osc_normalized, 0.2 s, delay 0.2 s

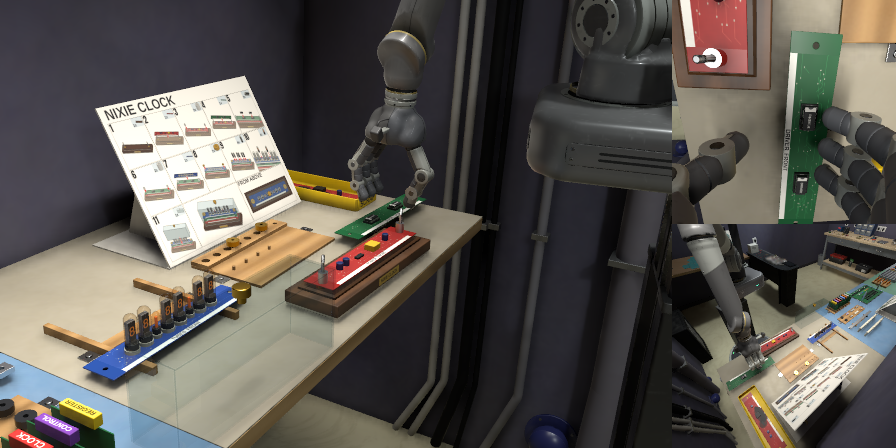R 427 -239 87, 5 -1 -100, 97 -26 6, 63, tips 0 -44 176, 30 42 178, 0 42 178, -30 42 178. Base. Camera 135 1078 541, 27 -89 -36, -95 -30 3

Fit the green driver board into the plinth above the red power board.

[0.043, -0.087, -0.039, 0.001, 0.021, 0.002, 0.17, 0.000, 0.000, 0.000, 0.000, 0.000, 0.000, 0.000, 0.000, 0.000, 0.000, 0.000, 0.000, 0.000, 0.000, 0.000]
